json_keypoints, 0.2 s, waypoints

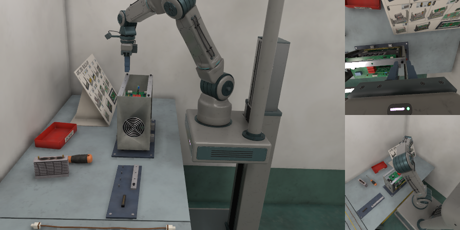R 451 -186 279, 1 0 -100, 0 -100 0, 22. Base. Camera 320 1250 639, -6 -92 -38, -100 4 6
{"arm": {"points": [450.8, -185.4, 398.9, 451.5, -164.7, 278.8, 451.4, -206.8, 278.9]}, "base": [0.0, 0.0, 0.000]}

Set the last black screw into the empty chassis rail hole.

{"arm": {"points": [450.4, -182.2, 400.3, 451.1, -161.3, 280.3, 451.0, -203.5, 280.4]}, "base": [0.1, 0.0, 0.000]}
